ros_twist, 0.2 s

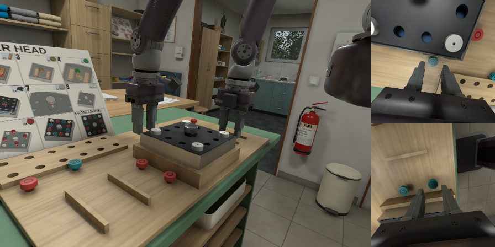R 357 -24 74, 1 0 -100, -100 0 -1, 38. L 534 149 75, 0 -1 -100, -1 100 -1, 37. Base. Camera 121 534 262, 56 -78 -28, -80 -60 9

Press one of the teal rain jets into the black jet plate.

right_twist: {linear: {x: 0.000, y: 0.000, z: 0.000}, angular: {x: 0.00, y: 0.00, z: 0.00}}
right_gripper: {position: 0.038}
left_twist: {linear: {x: 0.000, y: -0.003, z: -0.028}, angular: {x: 0.00, y: 0.00, z: 0.00}}
left_gripper: {position: 0.037}
cmd_vel: {linear: {x: 0.000, y: 0.000}, angular: {z: 0.00}}
